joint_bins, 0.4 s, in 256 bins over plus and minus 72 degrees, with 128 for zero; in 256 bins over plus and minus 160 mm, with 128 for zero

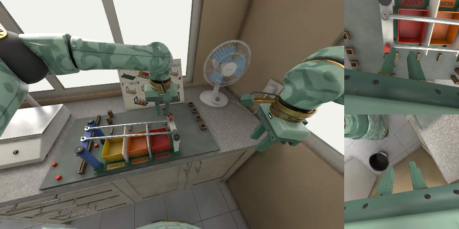R joints 96 63 -77 134 -122 124 127, 330 -248 234, 1 0 -100, 99 -14 1, 31. L joints 112 18 -106 90 136 -95 101, 475 55 209, 0 0 -100, -8 100 0, 25. Torso joints 403. Base. Camera 127 2 534, 72 3 -69, 4 -100 0

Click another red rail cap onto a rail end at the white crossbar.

128 131 128 129 128 128 126 72 141 161 119 164 125 132 149 64 128 128 128 128
